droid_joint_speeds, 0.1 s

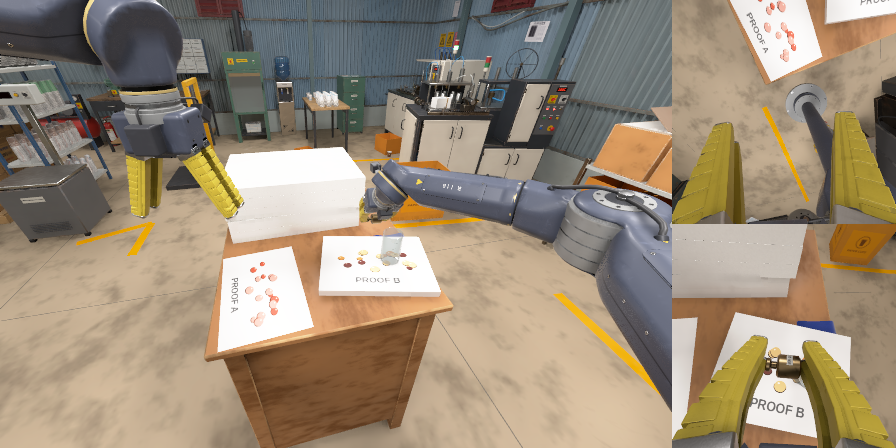R joints 93 10 -99 74 -137 66 -141, 814 56 193, 63 21 -75, 32 -95 0, 41. L joints -20 131 39 120 -81 98 -152, 418 323 399, 0 0 -100, 18 -98 0, 110. Camera 107 19 620, 82 18 -55, 21 -98 0

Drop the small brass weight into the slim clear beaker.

[-0.03, 0.18, 0.02, -0.04, 0.13, -0.03, -0.17, 0.71, 0.00, -0.01, -0.01, 0.00, 0.00, 0.00, -0.01, 0.00]
